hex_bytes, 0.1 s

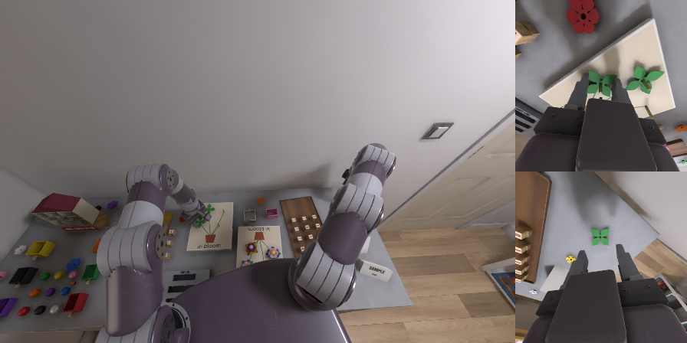R 440 766 525, -1 100 0, 66 1 75, 54. L -282 840 392, 0 100 1, 66 -1 75, 44. Base. Head -17 50. Camera 876, 0 77 64, 100 0 0

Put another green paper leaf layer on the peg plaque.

8008008008008008005EA80080080080080080060E800800800800800
